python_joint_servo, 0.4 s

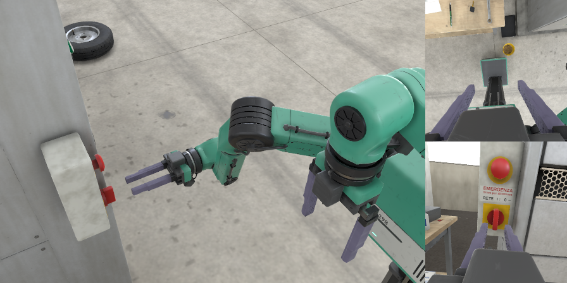R joints 112 25 147 106 147 99 21, 495 -491 1122, 100 1 1, 1 -100 0, 31. L joints 143 7 -84 79 142 -108 84, 326 -55 1379, 0 0 -100, 0 -100 0, 80. Torso joints 877. Camera 648 163 1902, -35 -62 -70, -87 49 1
right.servo_j([1.962, 0.443, 2.557, 1.852, 2.563, 1.721, 0.372])
right.gripper.move(0.031)
left.servo_j([2.493, 0.127, -1.471, 1.386, 2.472, -1.879, 1.458])
left.gripper.move(0.080)
torso.move(0.877)

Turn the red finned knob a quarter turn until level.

right.servo_j([1.821, 0.313, 2.558, 1.656, 2.748, 1.621, 0.522])
right.gripper.move(0.030)
left.servo_j([2.495, 0.128, -1.470, 1.389, 2.474, -1.878, 1.461])
